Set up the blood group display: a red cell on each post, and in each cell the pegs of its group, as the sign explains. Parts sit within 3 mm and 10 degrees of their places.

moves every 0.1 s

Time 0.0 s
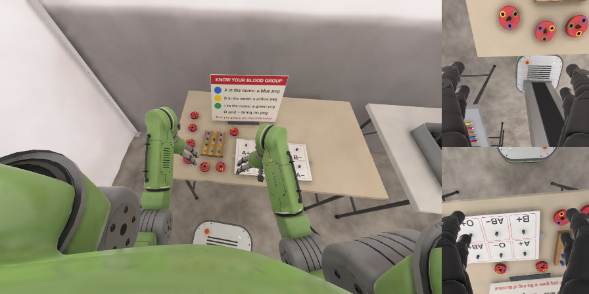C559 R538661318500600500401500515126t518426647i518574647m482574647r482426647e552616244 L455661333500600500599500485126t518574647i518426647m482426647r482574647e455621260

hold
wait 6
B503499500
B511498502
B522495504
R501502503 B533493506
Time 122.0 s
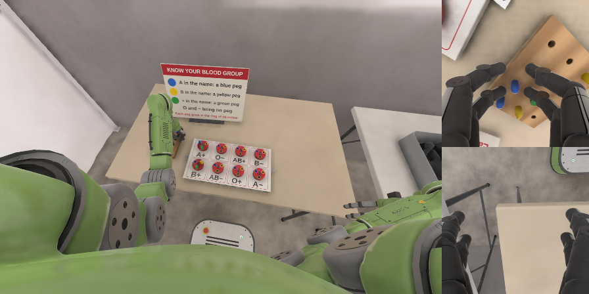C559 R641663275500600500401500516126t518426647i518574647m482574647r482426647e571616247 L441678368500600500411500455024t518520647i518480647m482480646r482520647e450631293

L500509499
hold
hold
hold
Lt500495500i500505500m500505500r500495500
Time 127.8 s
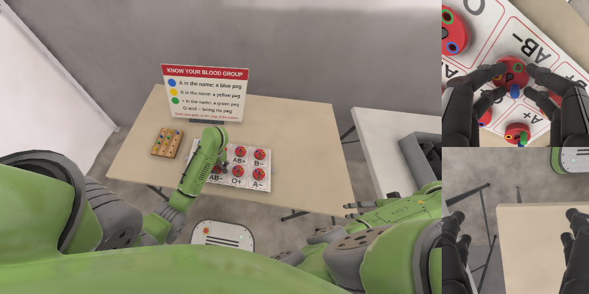C559 R641664275500600500401500516126t518426647i518574647m482574647r482426647e571616248 L496679329500600500411500455023t518520647i518481646m482480646r482520646e460639265

L500497499
L500487499
L495479502
L484477509
L470482517500499500500
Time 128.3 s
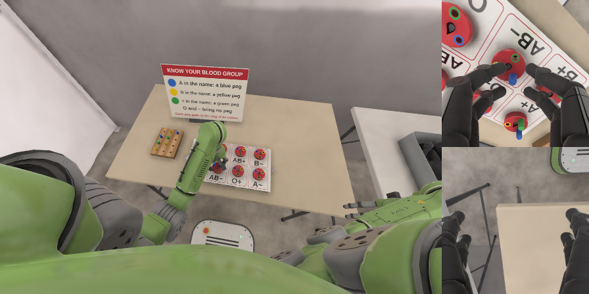C559 R641664275500600500401500516126t518426647i518574647m482574647r482426647e571616248 L493671331500600501411500455024t518520647i518480646m482480646r482520646e460636266

L457491525500498500500
L449500530500497500500
L445504531500496500500
L443504531500496501500
L443503529500497501500
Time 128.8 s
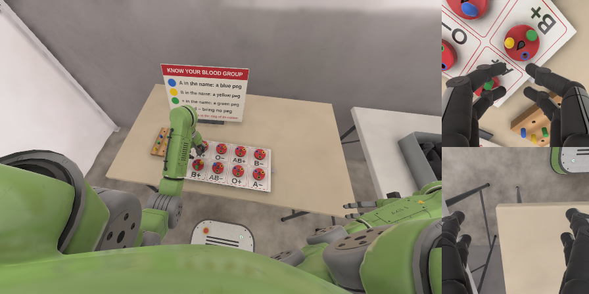C559 R641664275500600500401500516126t518426647i518574647m482574647r482426647e571616248 L467670346501600500413501450024t518520647i518480646m482480646r482520646e457633274

L442500526501497501500
L441497523501498501500
L444496520501498501500
L450500516
L460506512500499501500
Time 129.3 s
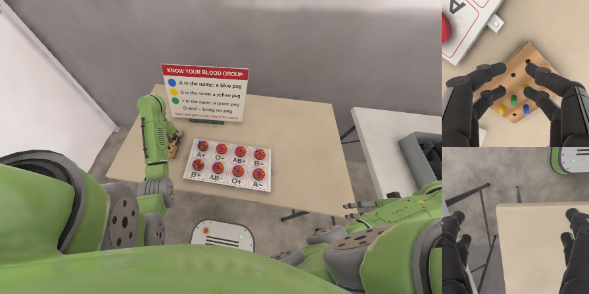C559 R641664275500600500401500516126t518426647i518574647m482574647r482426647e571616248 L437669357501600500415501447024t518520647i518480646m482480646r482520646e450630285

L475512507500499501500
L488513504
L496508501
hold
hold
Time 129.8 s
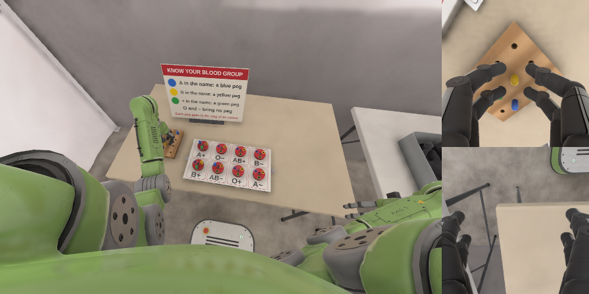C559 R641664275500600500401500516126t518426647i518574647m482574647r482426647e571616247 L430674360500600500416500446024t518520647i518480646m482480646r482520646e447631287

hold
L500507500e500508500
L500513500
L500514500
L500511500
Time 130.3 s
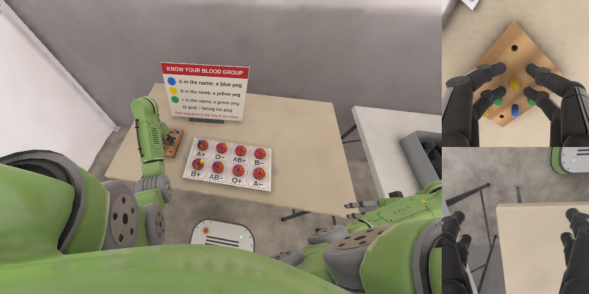C559 R641662275500600500401500516126t518426647i518574647m482574647r482426647e571615247 L430676360500600500416500446024t518520647i518480646m482480646r482520646e447632287

L500511499
L500509499
hold
hold
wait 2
Lt500495500i500505500m500504500r500496500
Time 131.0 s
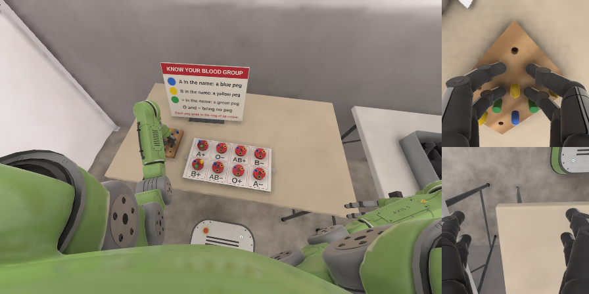C559 R641662275500600500401500516126t518426647i518574647m482574647r482426647e571615248 L430679360500600500416500446024t518520647i518480646m482480646r482520646e448633286

hold
Lt500495500r500496500
Lt500495500i500505500m500504500r500496500
Lt500495500i500505500m500504500r500496500
Lt500495500i500505500m500504500r500496500
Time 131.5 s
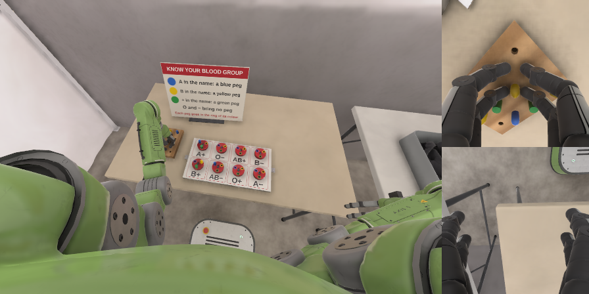C559 R641662275500600500401500516126t518426647i518574647m482574647r482426647e571615248 L430679360500600500416500446011t518513647i518486647m482484646r482515646e448633286

Lt500495500i500505500m500504500r500496500
Lt500495500i500505500m500499500r500501500
Lt500495500i500505500m500499500r500501500
Lt500499499i500501499m500502499r500498499
L500499500t500497498i500506497m500508498r500492498
